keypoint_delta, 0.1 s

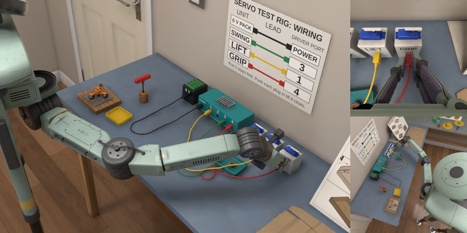R 340 957 972, 54 73 42, 62 0 -79, 13. Base. Camera 1013, 0 62 78, 100 0 0

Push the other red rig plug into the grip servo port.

R507501506509498491493498511 B500500500
